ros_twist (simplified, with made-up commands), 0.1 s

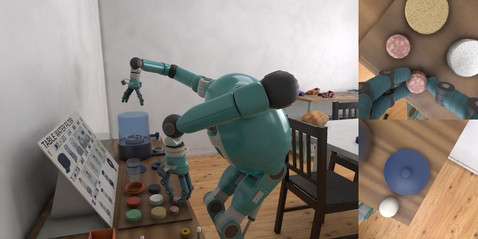R 518 -324 223, 14 9 -99, 53 -85 0, 126, tips 0 -94 133, 12 93 135, -12 93 134. L 398 404 28, -1 1 -100, 66 -75 -1, 19, tips 0 18 145, 12 -17 146, -12 -18 146. Base. Camera 515 1054 438, -19 -95 -23, -98 20 -2

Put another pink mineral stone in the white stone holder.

right_twist: {linear: {x: 0.000, y: 0.000, z: 0.000}, angular: {x: 0.00, y: 0.00, z: 0.00}}
right_gripper: {position: 0.126}
right_thumb: {thumb_x: 0.000, thumb_y: 0.000, thumb_z: 0.000}
right_index: {index_x: 0.000, index_y: 0.000, index_z: 0.000}
right_middle: {middle_x: 0.000, middle_y: 0.000, middle_z: 0.000}
left_twist: {linear: {x: 0.023, y: -0.090, z: 0.111}, angular: {x: -0.02, y: -0.03, z: -0.22}}
left_gripper: {position: 0.004}
left_thumb: {thumb_x: 0.000, thumb_y: 0.000, thumb_z: 0.000}
left_index: {index_x: 0.000, index_y: 0.000, index_z: 0.000}
left_middle: {middle_x: 0.000, middle_y: 0.000, middle_z: 0.000}
cmd_vel: {linear: {x: 0.000, y: 0.000}, angular: {z: 0.00}}
